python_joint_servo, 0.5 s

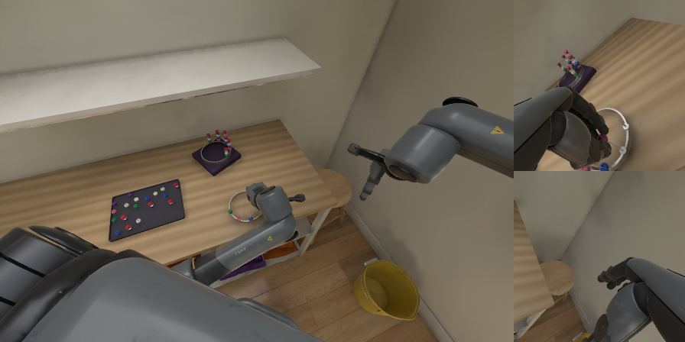R joints 70 71 -65 118 -125 81 -98, 520 -144 1074, 0 0 -100, 96 -28 0, 96, tips 17 -13 122, 29 106 123, 6 107 125, -18 107 121. L joints -2 12 -40 109 -30 -96 81, 450 142 876, 0 1 -100, -72 -70 -1, 8, tips 16 -33 124, 25 -59 125, 6 -58 125, -13 -41 60. Torso joints 751. Camera 121 27 1500, 58 23 -78, 36 -93 0
right.servo_j([1.216, 1.231, -1.136, 2.067, -2.186, 1.418, -1.705])
right.gripper.move(0.096)
right.move_thumb(0.017, -0.013, 0.122)
right.move_index(0.029, 0.106, 0.123)
right.move_middle(0.006, 0.107, 0.125)
right.move_ring(-0.018, 0.107, 0.121)
left.servo_j([-0.043, 0.206, -0.707, 1.901, -0.525, -1.668, 1.410])
left.gripper.move(0.008)
left.move_thumb(0.016, -0.033, 0.124)
left.move_index(0.025, -0.059, 0.125)
left.move_middle(0.006, -0.058, 0.125)
left.move_ring(-0.013, -0.041, 0.060)
torso.move(0.751)

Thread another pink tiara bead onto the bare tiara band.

right.servo_j([1.215, 1.230, -1.137, 2.068, -2.188, 1.418, -1.703])
left.servo_j([0.001, 0.235, -0.739, 1.854, -0.473, -1.696, 1.446])
left.gripper.move(0.000)
left.move_thumb(0.017, -0.040, 0.122)
left.move_index(0.024, -0.055, 0.124)
left.move_middle(0.006, -0.054, 0.123)
